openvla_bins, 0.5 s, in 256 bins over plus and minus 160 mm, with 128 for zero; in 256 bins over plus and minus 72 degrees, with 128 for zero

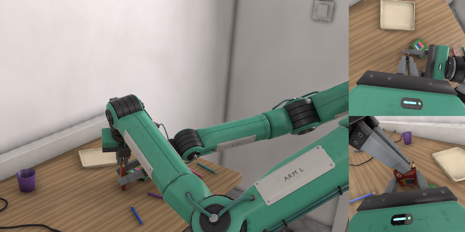R -149 169 1160, -91 42 -2, -19 -39 90, 49. L -144 122 1140, -12 63 76, 98 -4 19, 7. Camera 1448, 4 -92 -39

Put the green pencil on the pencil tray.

128 128 128 128 128 128 104 129 115 122 128 128 128 7
